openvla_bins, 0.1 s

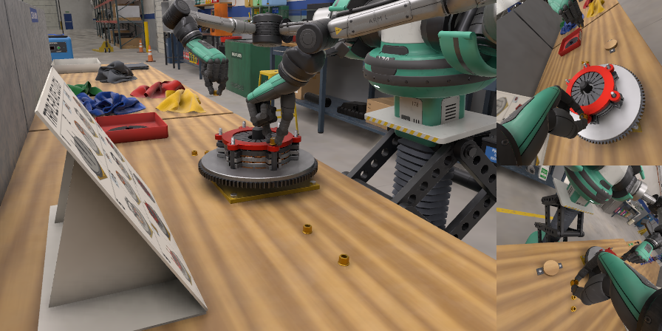R -89 -205 1156, 1 95 32, 88 14 -45, 1, tips 16 36 124, 16 58 126, 7 45 63, -10 43 56, -22 42 50. L 50 -55 841, 1 94 33, 73 22 -65, 1, tips 17 -37 124, 16 -59 126, 7 -45 62, -10 -43 56, -22 -42 51. Base. Camera 342, -1 -95 -32

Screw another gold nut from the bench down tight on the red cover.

128 128 128 128 128 128 1 128 128 128 128 128 128 128 128 128 128 128 128 128 128 128 128 128 128 128 158 139 1 128 128 128 128 128 128 128 128 128 128 128 128 128 128 128 128 128 128
